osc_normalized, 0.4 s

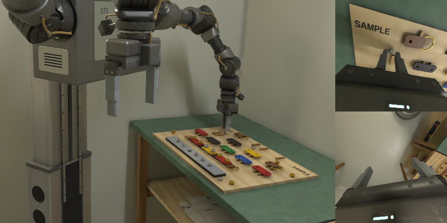R 485 -407 425, 0 0 -100, 0 100 0, 110. L 214 709 47, 0 0 -100, 82 -57 0, 21. Base. Camera 941 -1050 627, -49 83 -27, 85 52 5

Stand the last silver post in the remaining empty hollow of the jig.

[0.000, 0.000, 0.000, 0.000, 0.000, 0.000, -1.00, -0.001, 0.000, -0.098, 0.000, 0.000, 0.000, 0.99, 0.000, 0.000, 0.000]
